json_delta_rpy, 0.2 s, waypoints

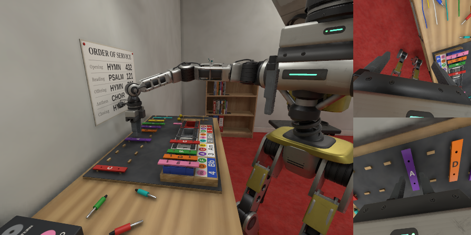R 509 -495 62, 0 0 -100, -69 -73 0, 38. L 436 140 284, 0 0 -100, 26 -97 0, 110. Base. Camera 732 220 351, -51 -81 -29, -84 54 -3

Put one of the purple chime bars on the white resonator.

{"right": {"position": {"x": 0.0, "y": 0.0, "z": -8.0}, "rotation": {"roll": -0.1, "pitch": -0.1, "yaw": 0.0}}, "left": {"position": {"x": 0.0, "y": -0.1, "z": 0.0}}, "base": {"forward": -0.1, "left": 0.0, "turn_left": 0.0}}
